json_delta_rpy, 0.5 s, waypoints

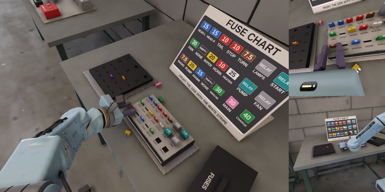R 432 389 55, 93 1 -36, 0 -100 -2, 23. Base. Camera 253 67 585, 37 51 -78, 82 -57 2

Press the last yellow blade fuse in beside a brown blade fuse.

{"arm": {"position": {"x": -22.0, "y": -11.1, "z": 53.2}, "rotation": {"roll": -1.3, "pitch": 3.9, "yaw": 5.3}}, "base": {"forward": 0.0, "left": 0.1, "turn_left": 0.0}}
